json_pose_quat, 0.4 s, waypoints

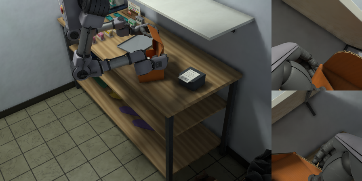R 395 -98 197, 33 87 -36, 94 -35 0, 15, tips 15 32 124, 22 64 125, 5 61 125, -12 60 121, -30 57 109. L 465 128 211, 44 -85 -28, -89 -38 -25, 27, tips 15 -27 124, 22 -69 125, 5 -70 124, -12 -66 121, -32 -67 110. Base. Camera -238 -1514 1205, 25 74 -63, 93 -36 -6
{"right": {"position": [0.395, -0.098, 0.197], "rotation": [0.323, -0.677, -0.469, -0.467], "gripper": 0.015, "thumb": [0.015, 0.032, 0.124], "index": [0.022, 0.064, 0.125], "middle": [0.005, 0.061, 0.125], "ring": [-0.012, 0.060, 0.121], "little": [-0.030, 0.057, 0.109]}, "left": {"position": [0.465, 0.128, 0.211], "rotation": [0.240, 0.622, -0.505, 0.548], "gripper": 0.027, "thumb": [0.015, -0.027, 0.124], "index": [0.022, -0.069, 0.125], "middle": [0.005, -0.070, 0.124], "ring": [-0.012, -0.066, 0.121], "little": [-0.032, -0.067, 0.110]}, "base": [0.000, 0.000, 0.000]}

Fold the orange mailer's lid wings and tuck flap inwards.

{"right": {"position": [0.394, -0.082, 0.197], "rotation": [0.345, -0.648, -0.541, -0.411], "gripper": 0.034, "thumb": [0.015, 0.022, 0.124], "index": [0.023, 0.074, 0.124], "middle": [0.005, 0.071, 0.125], "ring": [-0.013, 0.070, 0.122], "little": [-0.033, 0.069, 0.109]}, "left": {"position": [0.465, 0.128, 0.210], "rotation": [0.239, 0.623, -0.504, 0.548], "gripper": 0.029, "thumb": [0.015, -0.024, 0.124], "index": [0.022, -0.067, 0.124], "middle": [0.005, -0.069, 0.125], "ring": [-0.012, -0.064, 0.122], "little": [-0.032, -0.065, 0.110]}}
